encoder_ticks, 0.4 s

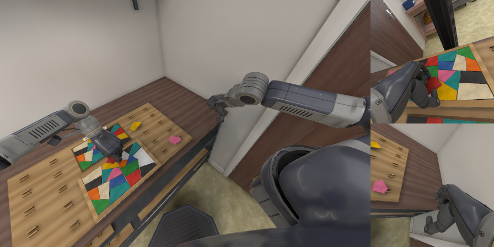R joints 82 101 -85 122 75 -62 48, 432 -281 1013, 0 0 -100, 100 -1 0, 32, tips 15 14 109, 16 79 109, 6 44 74, -10 40 66, -22 39 60. L joints 39 87 -101 71 123 -94 -101, 432 193 900, -9 13 -99, 70 72 3, 21, tips 16 -22 106, 16 -73 108, 6 -43 73, -10 -40 65, -21 -39 58. Torso joints 558. Base. Camera 106 -26 1415, 61 -22 -76, -34 -94 0
2983,3193,1084,3441,2903,1345,2594,32,15,14,109,16,79,109,6,44,74,-10,40,66,-22,39,60,2490,3036,901,2857,3452,975,904,21,16,-22,106,16,-73,108,6,-43,73,-10,-40,65,-21,-39,58,558,0,0,2048

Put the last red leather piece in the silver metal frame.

2984,3193,1086,3442,2904,1345,2595,32,15,14,109,16,80,109,6,44,75,-10,40,66,-21,39,60,2248,3001,890,2719,3433,919,826,20,16,-22,106,16,-72,107,6,-43,72,-10,-40,65,-21,-39,58,558,0,0,2048
